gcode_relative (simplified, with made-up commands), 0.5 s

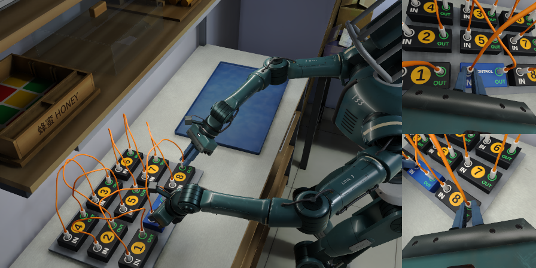R 638 128 893, 54 35 -76, 56 -83 2, 12. L 693 362 886, 59 -27 -76, -43 -91 0, 13. Base. Camera 451 1127 1882, 10 -75 -65, -99 -13 0

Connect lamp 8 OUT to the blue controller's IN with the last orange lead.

T1 G91 G1 X-0.4 Y-0.4 Z-15.6 A-0.9 B1.4 C0.0 S0.0
T2 G91 G1 X-1.5 Y0.3 Z-15.5 A0.6 B1.2 C0.1 S0.0
